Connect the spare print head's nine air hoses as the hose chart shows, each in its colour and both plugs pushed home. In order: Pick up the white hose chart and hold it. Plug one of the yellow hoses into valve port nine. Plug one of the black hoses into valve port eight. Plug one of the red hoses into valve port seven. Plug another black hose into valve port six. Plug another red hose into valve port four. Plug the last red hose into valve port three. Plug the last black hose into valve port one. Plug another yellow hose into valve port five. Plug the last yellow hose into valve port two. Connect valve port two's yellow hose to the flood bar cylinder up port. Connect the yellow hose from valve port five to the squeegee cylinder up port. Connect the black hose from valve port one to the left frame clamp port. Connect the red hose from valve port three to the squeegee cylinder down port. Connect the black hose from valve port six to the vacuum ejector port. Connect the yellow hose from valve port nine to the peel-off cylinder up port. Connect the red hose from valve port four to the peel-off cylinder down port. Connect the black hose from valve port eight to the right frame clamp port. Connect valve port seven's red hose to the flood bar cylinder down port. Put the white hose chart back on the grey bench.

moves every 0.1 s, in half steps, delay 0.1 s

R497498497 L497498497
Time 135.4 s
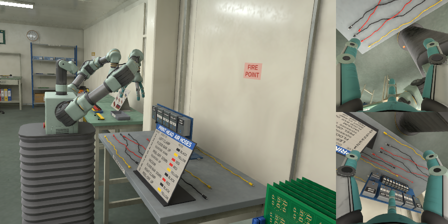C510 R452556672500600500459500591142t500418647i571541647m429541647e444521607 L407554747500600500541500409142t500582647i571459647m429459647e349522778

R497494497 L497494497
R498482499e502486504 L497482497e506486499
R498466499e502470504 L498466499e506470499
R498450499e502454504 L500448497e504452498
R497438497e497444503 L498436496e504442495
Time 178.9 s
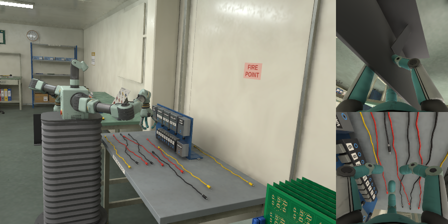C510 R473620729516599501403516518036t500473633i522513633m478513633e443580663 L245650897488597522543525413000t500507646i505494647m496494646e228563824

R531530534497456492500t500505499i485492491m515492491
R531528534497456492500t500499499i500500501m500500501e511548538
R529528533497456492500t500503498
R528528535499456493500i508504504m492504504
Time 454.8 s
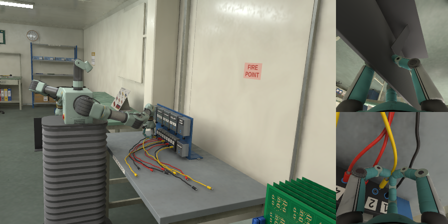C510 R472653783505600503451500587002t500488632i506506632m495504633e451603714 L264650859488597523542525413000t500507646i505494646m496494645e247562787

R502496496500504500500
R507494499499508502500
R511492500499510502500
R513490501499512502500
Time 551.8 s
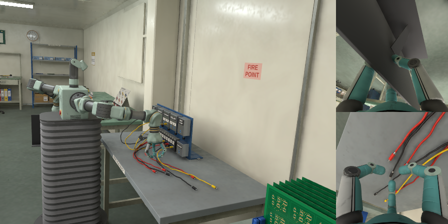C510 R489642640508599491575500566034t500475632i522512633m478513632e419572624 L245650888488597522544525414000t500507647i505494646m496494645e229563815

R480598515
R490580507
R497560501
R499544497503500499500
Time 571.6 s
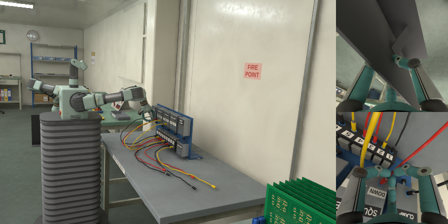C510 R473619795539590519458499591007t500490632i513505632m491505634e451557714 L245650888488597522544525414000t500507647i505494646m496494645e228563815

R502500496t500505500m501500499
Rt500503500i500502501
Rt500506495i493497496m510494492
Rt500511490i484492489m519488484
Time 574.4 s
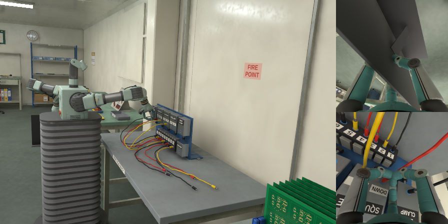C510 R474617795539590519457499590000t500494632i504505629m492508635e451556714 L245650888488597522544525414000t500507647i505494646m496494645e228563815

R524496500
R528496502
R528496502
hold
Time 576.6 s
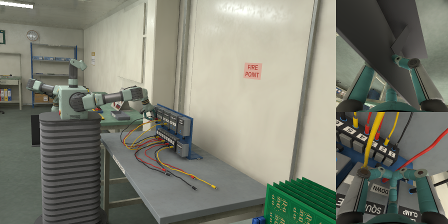C510 R476617796539590519457499590000t500495632i504505630m492508635e451557714 L244650887488597522544525414000t500507647i505494646m496494645e229563815

R517496501t500518485i485489483m527481472
R519496498
hold
hold
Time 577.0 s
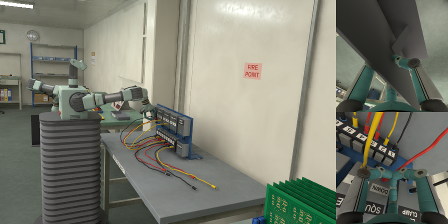C510 R476617796539590519457499590000t500495632i504505630m492508635e450557715 L244650888488597522544525414000t500507647i505494646m496494645e229563815

R510500498t500517485m526481472
R502502496t500510490i491492489m519485480
R500502496t500497497i503499498m504494492
Rt500487501i512505502m492501497
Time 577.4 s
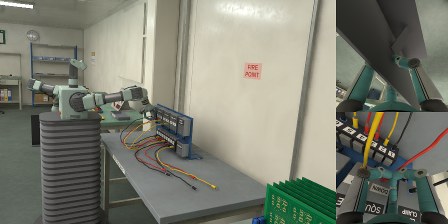C510 R476617796539590519457499590000t500494632i504504629m492508635e451557714 L245650888488597522544525414000t500507647i505494646m496494645e229563815

Rt500486502i514507504m490503498
Rt500489502i514508506m488504501
Rt500496500i512508506m490503502
Ri512507506m496501502
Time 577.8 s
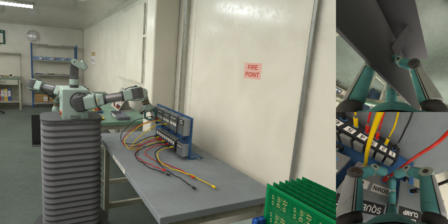C510 R477617796540590519458500591019t500480633i512506629m484509631e451557714 L245650888488597522544525414000t500507647i505494646m496494645e229563815

Ri511507506
Rm501500500
R496502498i509506505m502499499
Ri509505505
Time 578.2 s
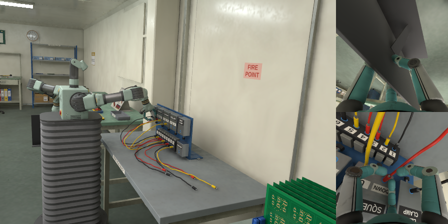C510 R477617796540590519458500591026t500480632i517510631m480511633e451557714 L245650888488597522544525414000t500507647i505494646m496494645e229563815

Rm502499500
Ri508505506
R489508499
R485512500t500504500i502501504
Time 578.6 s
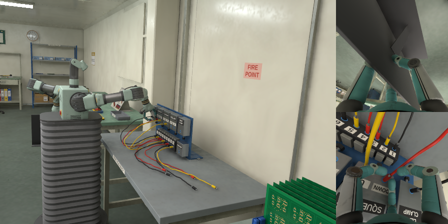C510 R477617796540590519458500591025t500480632i518511632m482510633e450556714 L245650888488597522544525414000t500507647i505494646m496494645e229563815

Rt500505500i497498501m500501500
Ri496497500m499501500
R496504498t500504500i496498500
Rt500504500i497498501
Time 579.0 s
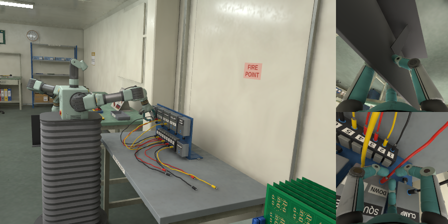C510 R475618796540590519458500591019t500484632i514508632m482511633e450557714 L245650888488597522544525414000t500507647i505494646m496494645e228563815

Ri497499501
Rt500504500i497499501
Rt500504500i496499501
Rt500504500i496499501
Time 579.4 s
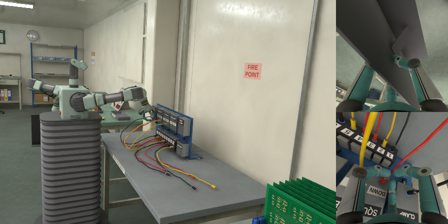C510 R474619796539590519458500591014t500489633i511505632m482511633e450557715 L245650888488597522544525414000t500507647i505494646m496494645e228563815

Rt500505500i500501500
Rt500505499
Rt500507495i489494493m509494495
Rt500512489i481489485m518489487
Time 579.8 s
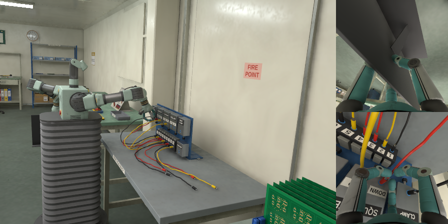C510 R474619796539590519458500591013t500492634i512507633m482511633e450557714 L245650888488597522544525414000t500507647i505494646m496494645e229563815

Rt500517484i475485476m523487481
Rt500517485i475486476m516491487
Rt500517486i475486477m511493491
Rt500518485
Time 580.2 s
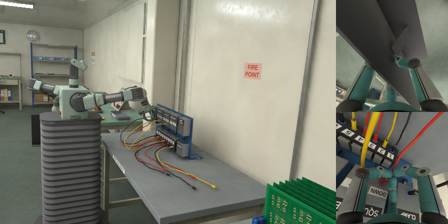C510 R475619796539590519458500591001t500493632i510505632m496505625e450557714 L245650888488597522544525414000t500507647i505494646m496494645e229563815

R500494500i474486477m509492492
R501492498i474486476
R501490498t500519484m510491491
R502488496i474486475
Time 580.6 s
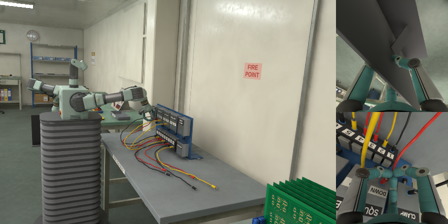C510 R475618796539590519458500591001t500493633i510504633m496505626e450557714 L245650888488597522544525414000t500507647i505494646m496494645e229563815

hold
Rt500520483i473486474m511491489
hold
hold
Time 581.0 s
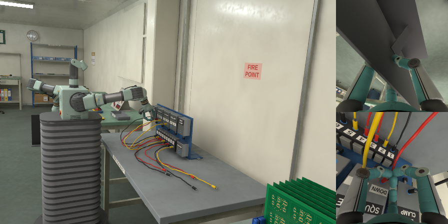C510 R475618795539590519458500591000t500493634i510504634m496505626e450556714 L245650888488597522544525414000t500507647i505494646m496494645e229563815

Rm511490489
Rt500520482
Ri472486473
hold
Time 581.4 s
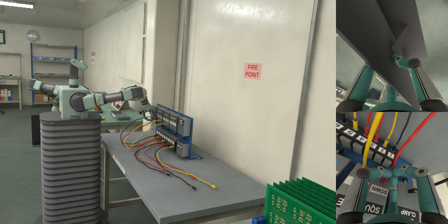C510 R475617795539590519458500591000t500493634i510504634m497505626e450556714 L245650888488597522544525414000t500507647i505494646m496494645e229563815

R504496497
R506496496t500521482
R508496497i472485472m504495499
R511494501501500498500t500519483i473483472m500499503
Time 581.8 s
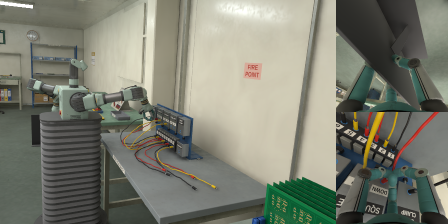C510 R475618795539590518458500591000t500497633i508506634m506497617e450556714 L245650888488597522544525414000t500507647i505494646m496494645e229563815

R513494506m500500504
R515494507t500519484i473482472m500499502
R515494507t500519483i472482471m501499501
R517494506i472481470
